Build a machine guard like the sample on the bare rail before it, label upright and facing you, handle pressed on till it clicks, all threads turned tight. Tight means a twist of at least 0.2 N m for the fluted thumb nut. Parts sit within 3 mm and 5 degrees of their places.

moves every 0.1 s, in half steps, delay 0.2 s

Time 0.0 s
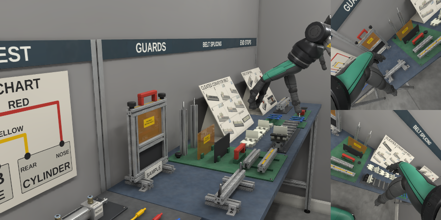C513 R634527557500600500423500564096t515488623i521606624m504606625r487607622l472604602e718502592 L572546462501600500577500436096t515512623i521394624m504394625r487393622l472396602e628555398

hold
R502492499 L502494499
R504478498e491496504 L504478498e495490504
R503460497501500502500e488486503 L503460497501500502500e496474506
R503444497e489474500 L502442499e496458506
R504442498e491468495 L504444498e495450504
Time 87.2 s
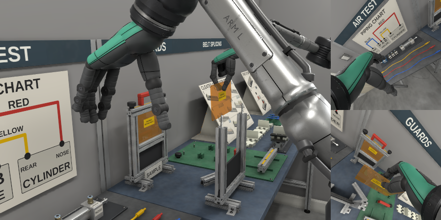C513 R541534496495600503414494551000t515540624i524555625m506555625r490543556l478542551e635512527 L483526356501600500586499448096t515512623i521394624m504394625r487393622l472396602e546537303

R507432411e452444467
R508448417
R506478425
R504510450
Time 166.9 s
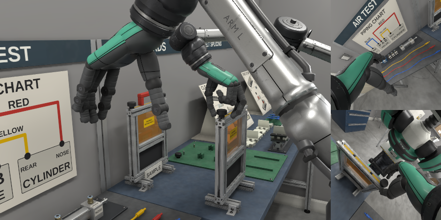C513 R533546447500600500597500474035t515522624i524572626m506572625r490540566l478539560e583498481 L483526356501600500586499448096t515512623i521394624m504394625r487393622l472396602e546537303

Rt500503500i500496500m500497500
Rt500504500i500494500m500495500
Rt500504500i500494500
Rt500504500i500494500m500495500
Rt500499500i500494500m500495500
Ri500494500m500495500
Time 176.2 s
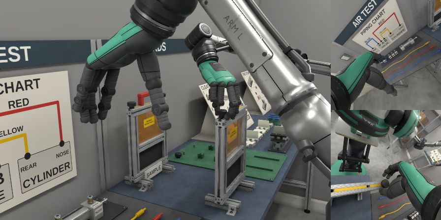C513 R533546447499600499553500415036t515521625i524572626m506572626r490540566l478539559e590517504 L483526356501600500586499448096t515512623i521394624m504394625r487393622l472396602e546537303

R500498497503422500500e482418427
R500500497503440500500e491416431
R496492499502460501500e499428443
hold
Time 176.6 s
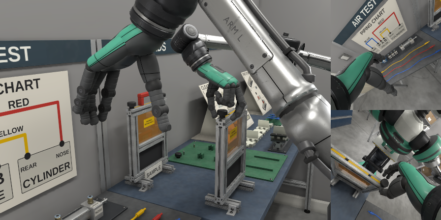C513 R533546447500600499592499460036t515521625i524572626m506572626r490540566l478539559e583508489 L483527356501600500586499448096t515512623i521394624m504394625r487393622l472396602e546537303

hold
hold
hold
hold
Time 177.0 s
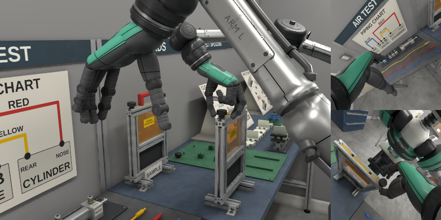C513 R533546446500600500596500472036t515521625i524572626m506572626r490540566l478539559e583499482 L483526356501600500586499448096t515512623i521394624m504394625r487393622l472396602e546537303

R500500500
R500502500
hold
hold
hold
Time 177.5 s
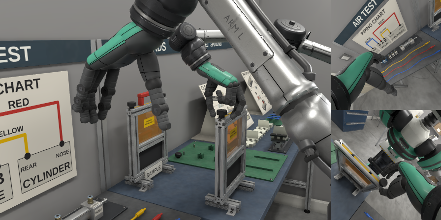C513 R533546447500600500596500472036t515521625i524572626m506572626r490540566l478539559e583499482 L483526356501600500586499448096t515512623i521394624m504394625r487393622l472396602e546537303

Rt500505500i500493500m500494500
hold
Rt500505500i500493500m500494500
Rt500505500i500493500m500494500
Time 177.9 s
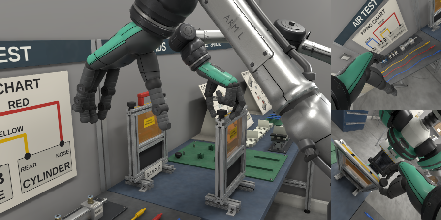C513 R533546447500600500596500472030t515524625i524568626m506569626r490540566l478539559e583500482 L483526356501600500586499448096t515512623i521394624m504394625r487393622l472396602e546537303

Rt500502500i500493500m500494500
Rt500500499i499497499m500494499
Rm500494500
Rt500501500m500494500
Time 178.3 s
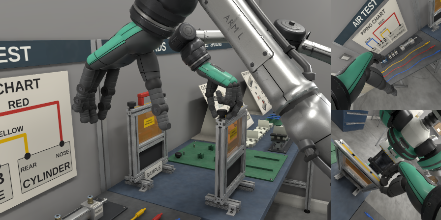C513 R532546447500600500596500472021t515526625i525561627m506561626r490540566l478539559e583499482 L483526356501600500586499448096t515512623i521394624m504394625r487393622l472396602e546537303

Rt500501500m500495500
Ri500499500m500494499
Rt500506499i500498499m500498498l501500500
Rt501511498i500496499m500497498r500501498l501500498
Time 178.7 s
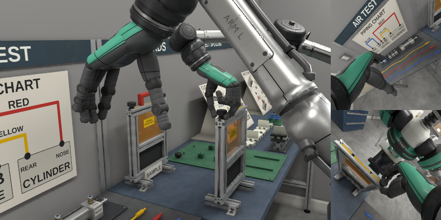C513 R533546447500600500596500472019t515524625i523561626m506555626r490540566l478539559e583500482 L483526356501600500586499448096t515512623i521394624m504394625r487393622l472396602e546537303

Rr500500497
Ri499495499m500495498r500500497l501500497
R500498500500506500500r500500497
R502498501500520500500t501510498r500500497l500500498e505506517
R502500501500548500500r500500497l500500498
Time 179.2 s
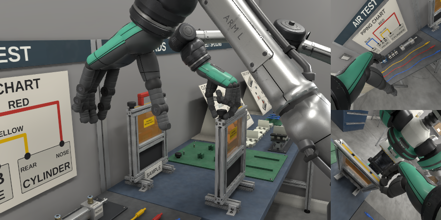C513 R532546447500600500596500472017t515526624i524561626m507556626r490540563l479540557e583500482 L483526356501600500586499448096t515512623i521394624m504394625r487393622l472396602e546537303

R502500501500580500500r500500497l500500498e529514567
R502500501500604500500t502511497i499495498r500500497l500501498e538528590
R502500501500614500500t503513497m499493497l500501498e552536601
R502500501500618500500r500501498l500501498e565538601
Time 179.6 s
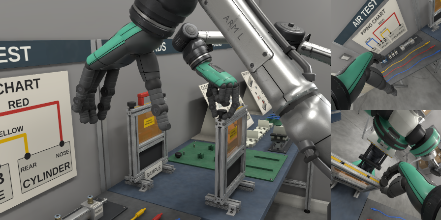C513 R532546447500600500578500437017t514526625i524560625m507556626r490540559l479540554e585501488 L483526356501600500586499448096t515512623i521394624m504394625r487393622l472396602e546537303

R502500501499618502500t504514497
R503498500499616502500i499495499l500501499
R504498498499616502500r499501499l500501499e590462554
R504500498499618502500
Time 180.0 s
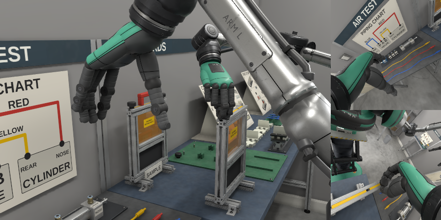C513 R532546447500600501509501400016t514527624i524560625m506555625r491541557l478541552e597507507 L483526357501600500586499448096t515512623i521394624m504394625r487393622l472396602e546537303

R503500500500618503500t508512497i499494498r499501499e582420509
R503500500499614502500t513512498m499492496r500502499
R504502498499608502500e556388453
R505500497499606502500i499494498m500494497
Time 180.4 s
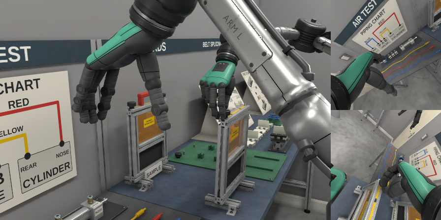C513 R532546447500600501436501423015t508528624i523559625m507558627r490542556l478542551e613497515 L483526357501600500586499448096t515512623i521394624m504394625r487393622l472396602e546537303

R508500493502604501500i499492497m500499499
R505500494502606501500
R503500493502610501500i499493498m500497499e488436400
R502500494502614501500e456478434
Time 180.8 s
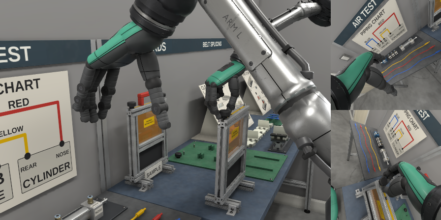C513 R532546448500600500401500484011t511530624i524560626m506553624r490543556l478542551e622475502 L483526357501600500586499448096t515512623i521394624m504394625r487393622l472396602e546537303

R499500494502616501500t509509498i498490497e427512460
R499500494502618501500e408534467
R498498493502618501500t508510497m500499500e408536455
R498500493502618501500
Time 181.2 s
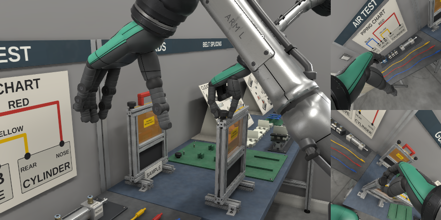C513 R533546448500600499419501558011t514529624i524560626m506551624r490543556l478542551e616468488 L483526357501600500586499448096t515512623i521394624m504394625r487393622l472396602e546537303

R498500493502616501500i499494498m499495498e429524428
R501502493500616500500e421552455
R498500493500616500500e413586487
R498502499498618499500
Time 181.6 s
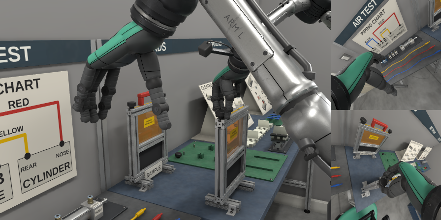C513 R533546447499600500484500599014t513529624i524561626m506553625r490543556l478542551e600474477 L483526356501600500586499448096t515512623i521394624m504394625r487393622l472396602e546537303

R497502500498618499500t506509498m500499500e453544462
R501504498500614497500e480504435
R504504495500598497500e499478415
R503502497500576500500e511470409
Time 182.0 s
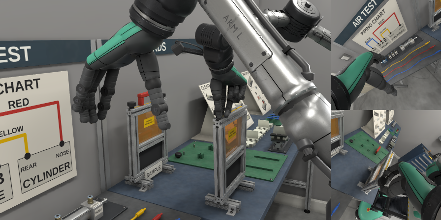C513 R532546447499600500560500580012t516529624i525562626m506551624r490543556l478542551e587487473 L483526357501600500586499448096t515512623i521394624m504394625r487393622l472396602e546537303

R498500499499544502500e511480435
R496500502499518502500m500498498
Rt502506498i498492497m500500499
Rm500500499
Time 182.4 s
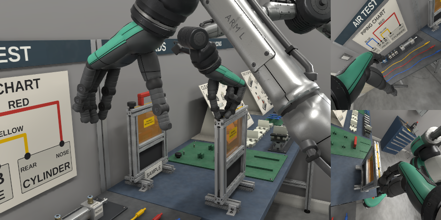C513 R533546446500600501589500546013t517529624i524562626m506551624r490543556l478542551e588482457 L483526356501600500586499448096t515512623i521394624m504394625r487393622l472396602e546537303

Rt502508498i498491497m500499500
Rt502505499i499495499m500499500
R501500498500498500500t501501500i501500500
R500500500500494500500t501499500i500501500m500501500
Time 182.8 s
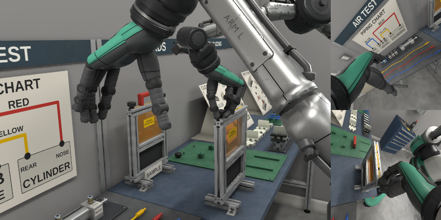C513 R533546447500600500589500546013t516528624i524562626m506550623r490543556l478542551e588482457 L483526356501600500586499448096t515512623i521394624m504394625r487393622l472396602e546537303

R500500500500488500500t501499500i500502500m500502500
R499500502500474500500t500498500i500503500m500503500e502498517
R502502501500454500500t500497500i500503500m500504500e502498535
R502502501498430499500t500493500i500509500m500513501r500499502l500499501e505498555
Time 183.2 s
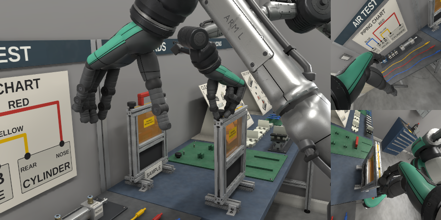C513 R533546447500600500586500551016t516527624i524564626m506551623r490543556l478542551e588482456 L483526356501600500586499448096t515512623i521394624m504394625r487393622l472396602e546537303

R502502501498406499500t499493500i499510499m500517501r500498506l501498505e507504575
R499502502500390500500t499497500i500510499m500514501r500499504l500499504e506518595
R499500502499384502500t499501500i500504500m500508501r500497504l501498504e516514592
R497498500499384502500i500501501r500498504l501498503e536486567
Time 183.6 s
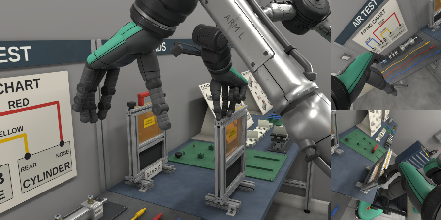C513 R533546447501600500549500587034t516520624i524572625m506566624r490541560l478540554e589482466 L483526356501600500586499448096t515512623i521394624m504394625r487393622l472396602e546537303

R500498500500384500500i500498501m500502501l501499503
R503500500502384501500i500497500
R502500501500386500500r500500502l500500501
R500500503500386500500l500500501
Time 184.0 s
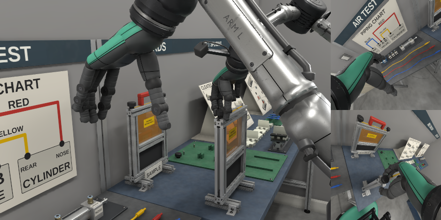C513 R532546447500600500471500596036t515522624i524574626m506572625r490539564l479538558e595481482 L483526356501600500586499448096t515512623i521394624m504394625r487393622l472396602e546537303

R499500502500384500500r500501501
R502500501500384500500r500501501e557546592
R502500501501384498500
R502500501500386497500
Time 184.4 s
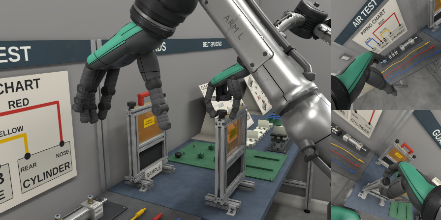C513 R532546447500600500411500546035t515522624i524572625m506572625r490540565l479539559e605485500 L483526356501600500586499448096t515512623i521394624m504394625r487393622l472396602e546537303

R499502502498388499500l500500501e529572559
R499502502498390499500
R497500500498390499500e487584528
R499500502498388499500
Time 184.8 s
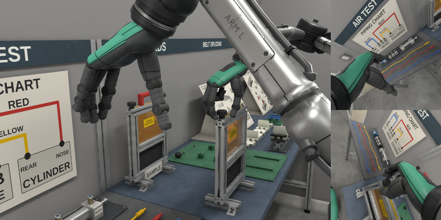C513 R533546447500600501405500470035t515522624i524572625m506572625r490540566l479539560e614497515 L483526356501600500586499448096t515512623i521394624m504394625r487393622l472396602e546537303

R499500502497386497500
R500500500498384499500
R500500497498382499500
R500500497500382500500
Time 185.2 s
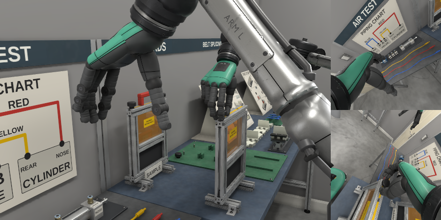C513 R533546447500600500452500412035t515522624i524572625m506572625r490540566l478539560e609513518 L483526356501600500586499448096t515512623i521394624m504394625r487393622l472396602e546537303

R500500497501382498500e421502429
R501500498501382498500
R501500498501382498500e430480411
R501500498501386498500e442466410
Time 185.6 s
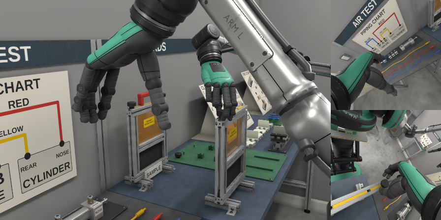C513 R532546447499600500530500405035t515522624i524572625m506572625r490540566l478539560e594519508 L483526356501600500586499448096t515512623i521394624m504394625r487393622l472396602e546537303

R500498497503398500500e461434415 Le501500498
R501500498504408498500e482400414 Le495506503
R502500501503422500500e497386411
R499494504502440501500e507402418
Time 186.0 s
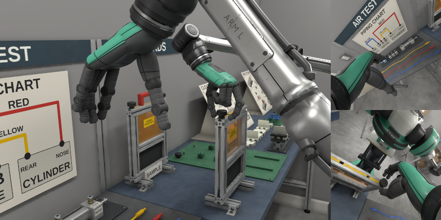C513 R533547446500600499587500450035t515522624i524572625m506572625r490540566l478539560e583513492 L483526356501600500586499448096t515512623i521394624m504394625r487393622l472396602e546537303

R499496504502462501500e506442441
R499496504502482501500
R500500503500494500500
hold
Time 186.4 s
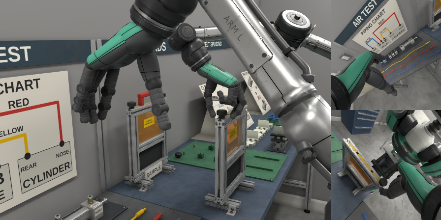C513 R532546447500600500599500485035t515522624i524572625m506572625r490540566l478539560e583495476 L483526356501600500586499448096t515512623i521394624m504394625r487393622l472396602e545538303

hold
Rt500502500i500498500m500498500
Rt500505500i500495500m500495500
Rm500495500
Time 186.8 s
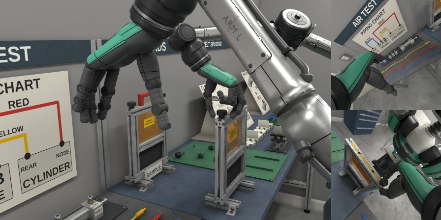C513 R532546447500600500599500486035t515522624i524572625m506572625r490540566l478539560e583494476 L483526357501600500586499448096t515512623i521394624m504394625r487393622l472396602e545538303

Rt500504500i500495500m500495500
Rt500504500i500495500m500495500
Rt500499500i500495500m500495500
Ri500495500m500495500
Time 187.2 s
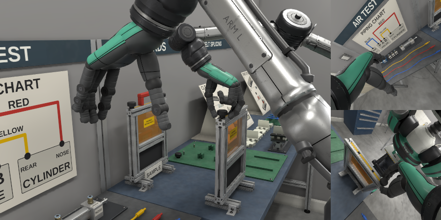C513 R532546447500600500599500486024t515526624i524566625m506566625r490540566l478539560e583494476 L483526356501600500586499448096t515512623i521394624m504394625r487393622l472396602e545538303

Ri500501500m500495500
Ri500502500m500495500
Rm500494500
Rt500504499i500497499m500499499
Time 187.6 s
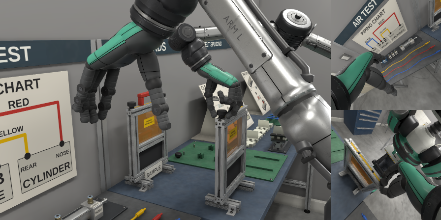C513 R532546447500600500599500486022t515525624i524564626m506560626r490540566l478539560e583494476 L483526356501600500586499448096t515512623i521394624m504394625r487393622l472396602e545538303

Rt501509498i499495499m500498498r500500497l501501498
R500500500500502500500t500507499m500499498
R500500500500514500500r500500497l501500497
R502500501500532500500t500506499i500496499m500497498r500500497l500500497e503512528
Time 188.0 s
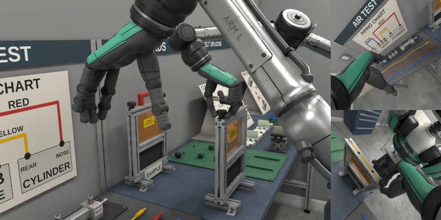C513 R532546447500600500599500486019t515526624i524563625m506559625r490540565l479539559e583494476 L483526356501600500586499448096t515512623i521394624m504394625r487393622l472396602e545538303

R502502501500564500500t501508498m500496498r500500497e510526562
R500502503500596500500r500500497l500500498e523542596
R500500503500614500500t503509498i499496499r500500497l501501498e540550614
R502500504499620502500t503510498i499495499m499496499l501501498e553556619
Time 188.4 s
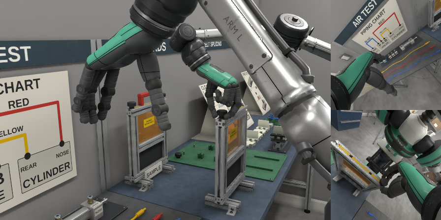C513 R532546447500600500590500457019t514527624i524562625m506558625r490540561l479539555e584496481 L483526356501600500586499448096t515512623i521394624m504394625r487393622l472396602e545538303

R503498503499620502500t503511498m499495499r500501498l500501498e568544611
R502500501499620502500l500500498
R503500500499620502500i499494498r499501498l500501498
R504500498499620502500m500497498e591462555
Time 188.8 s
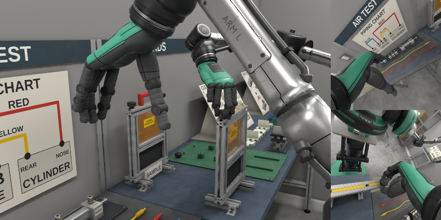C513 R532546447500600501531501405017t514527624i524562625m506557625r491541558l479541553e593506503 L483526357501600500586499448096t515512623i521394624m504394625r487393622l472396602e545538303

R504500498499620502500
R503500500499620502500t507512497i498493498m500495498r500502499l500501499e583420508
R501502498499616502500
R501500498500610503500e557386448
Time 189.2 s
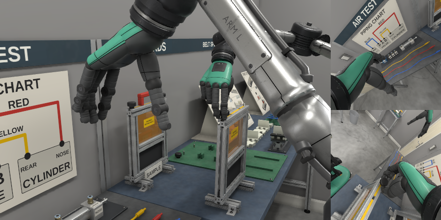C513 R532546447500600501452501412016t512528624i524562625m506557625r490541557l479541551e610500514 L483526356501600500586499448096t515512623i521394624m504394625r487393622l472396602e545538303

R502500497500604503500t505511498i499491498
R502500497500604503500e534376384
R501500498500606503500e517396370
R500502500502610501500e492434391
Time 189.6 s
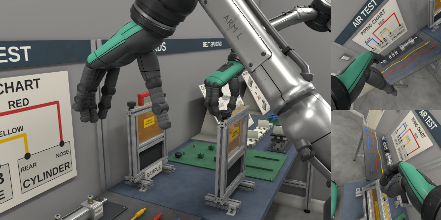C513 R532546447500600500405500468016t514528624i524562626m506556625r490543556l478542551e621479506 L483526357501600500586499448096t515512623i521394624m504394625r487393622l472396602e545538303

R500500500502614501500e459478429
R498500499502618501500e431508455
R498502499502620501500e411530467
R498500499502620501500t505512497i498491497m500498500e400546471
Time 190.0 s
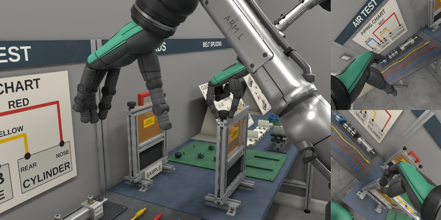C513 R533546447500600499409500541016t514527624i524562626m506556625r490543556l478542551e621466486 L483526356501600500586499448096t515512623i521394624m504394625r487393622l472396602e545538303

R498500499502620501500e410542456
R498498499503620500500e420540443
R500500497501620498500e418558458
R501500496500620500500e413586487
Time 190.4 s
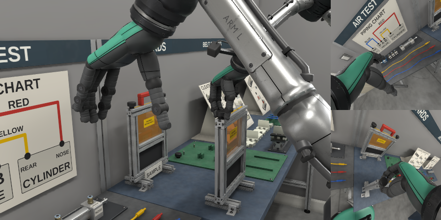C513 R532546447499600499468500595017t515527624i524562626m506556625r490543556l478542551e603473480 L483526357501600500586499448096t515512623i521394624m504394625r487393622l472396602e545538303

R503500500500620500500
R503502503500620497500e457540461
R502504501500614497500e485498432
R503502497500594497500e503476413
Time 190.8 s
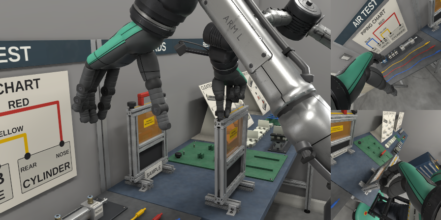C513 R532546447499600500547500588016t515528624i525562626m506556626r490543556l478542551e588486475 L483526356501600500586499448096t515512623i521394624m504394625r487393622l472396602e545538303

R500500497499566502500e513470416
R498500499499534502500
R497500500499512502500
Rt503511497i498491497m501499499
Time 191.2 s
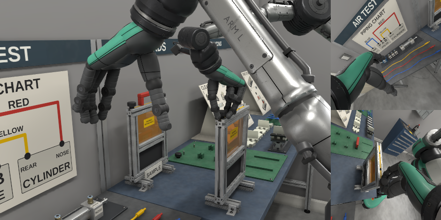C513 R533546447500600500588500548016t515528624i525562626m506556626r490543556l478542551e588483460 L483526356501600500586499448096t515512623i521394624m504394625r487393622l472396602e545538303

Rt503512497m501498499
hold
R500500500
Re502498494
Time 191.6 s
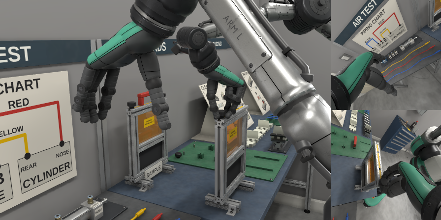C513 R532546447500600500589500546016t516528624i525562626m506556625r490543556l478542551e588483458 L483526357501600500586499448096t515512623i521394624m504394625r487393622l472396602e545538303

Rt503509498i498492497m500499499
Rt501504499i499497499m500499500
Rt500499500i500501500m500501500
R500500500500494500500
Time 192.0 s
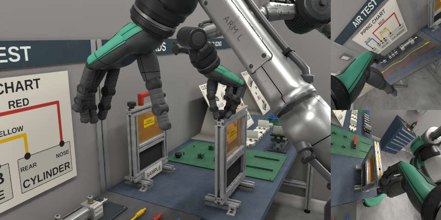C513 R532546447500600500589500546017t516528624i525563626m507557626r490543556l478542551e588482457 L483526356501600500586499448096t515512623i521394624m504394625r487393622l472396602e545538303

R500500500500484500500t500498500i500502500m500502500e501498511
R500500500500466500500t500498500i500502500m500503500e501498524
R502502501500446500500t500496500i500504500m500505500e503498541
R502502501500424500500t500493500i499509500m500516500r500498504l500498504e506500556
R502502501500404500500t500496500i499510500m500513500r500499504l500499503e507508577
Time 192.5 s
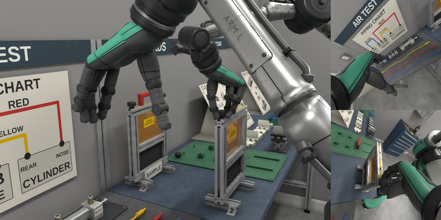C513 R532546447500600500583500556021t516525624i525565626m506558626r490543556l478542551e588482459 L483526356501600500586499448096t515512623i521394624m504394625r487393622l472396602e545538303

R499502502498390499500t500499500m500508500r500498507l501498506e506522595
R499500502500388500500i499505500m500501500l500500503
R499500502500388500500i500502500r500500503l500500503e540482565
R499500502500388500500i500499500r500500502l500500502
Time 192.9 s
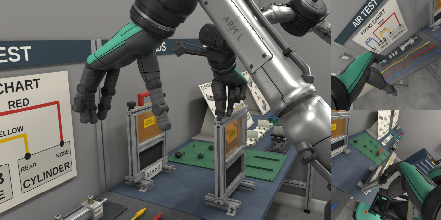C513 R533546447500600500535500593038t515520624i524574625m506572625r490541561l478540555e589484473 L483526356501600500586499448096t515512623i521394624m504394625r487393622l472396602e545538303

R500500500500388500500i500496500r500500502
R500500500500388500500i500496500
R502500501500388500500r500500501l500500501
R502500501498388499500
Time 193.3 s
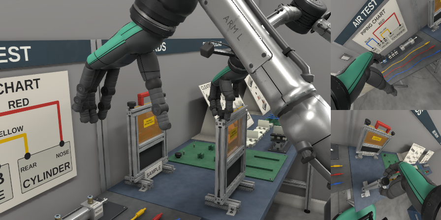C513 R532546447500600500460500592037t515521624i523574625m506572625r490541565l478540558e598481487 L483526356501600500586499448096t515512623i521394624m504394625r487393622l472396602e545538303

R502500501498388499500l501499501e557546592
R502500501500388500500
R502500501500388500500
R499502502498388499500e531570558
